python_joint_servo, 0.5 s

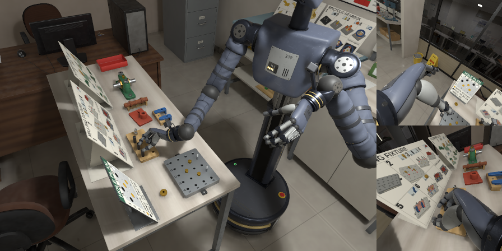R joints 25 10 -25 74 -43 -84 150, 646 -318 83, 78 -25 -58, -30 -95 0, 17, tips 15 24 125, 15 69 126, 6 44 75, -10 40 66, -21 39 59. L joints 43 42 -18 137 40 -90 102, 517 165 437, 46 -69 -56, -84 -55 -1, 96, tips 15 12 123, 21 -106 124, 4 -106 125, -13 -107 122, -28 -104 102. Torso joints 821. Camera 1145 386 995, -56 -48 -68, -68 74 3
right.servo_j([0.438, 0.170, -0.438, 1.293, -0.755, -1.461, 2.612])
right.gripper.move(0.017)
right.move_thumb(0.015, 0.024, 0.125)
right.move_index(0.015, 0.069, 0.126)
right.move_middle(0.006, 0.044, 0.075)
right.move_ring(-0.010, 0.040, 0.066)
right.move_little(-0.021, 0.039, 0.059)
left.servo_j([0.756, 0.739, -0.309, 2.386, 0.699, -1.576, 1.784])
left.gripper.move(0.096)
left.move_thumb(0.015, 0.012, 0.123)
left.move_index(0.021, -0.106, 0.124)
left.move_middle(0.004, -0.106, 0.125)
left.move_ring(-0.013, -0.107, 0.122)
left.move_little(-0.028, -0.104, 0.102)
torso.move(0.821)

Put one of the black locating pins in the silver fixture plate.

right.servo_j([0.443, 0.175, -0.464, 1.240, -0.746, -1.440, 2.660])
right.move_ring(-0.010, 0.040, 0.067)
left.servo_j([0.756, 0.739, -0.309, 2.385, 0.699, -1.576, 1.784])
